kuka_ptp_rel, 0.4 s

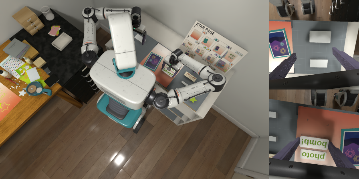R joints 105 43 -117 117 -87 71 -102, 394 -181 40, -1 0 -100, 13 99 -1, 99. L joints 96 40 -86 104 96 -97 67, 444 168 151, 0 0 -100, -4 100 0, 128. Torso joints 324. Base. Camera -201 -217 1152, 27 16 -95, 53 -85 1

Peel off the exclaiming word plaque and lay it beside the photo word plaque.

R: PTP_REL {A1 -0.73, A2 -0.19, A3 -0.27, A4 -0.14, A5 -0.77, A6 -0.51, A7 0.28}
R: GRIP(94.1)
